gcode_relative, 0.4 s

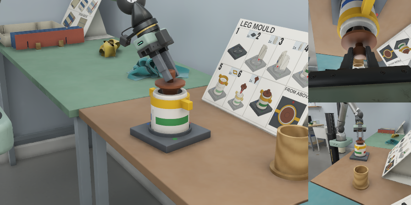R 506 -346 178, 27 -46 -84, 87 50 0, 27. Camera -90 -1341 510, 45 83 -33, 88 -48 -1

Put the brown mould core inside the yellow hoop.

G91 G1 X0.6 Y-0.2 Z-17.7 A0.0 B0.0 C0.0 S1.4
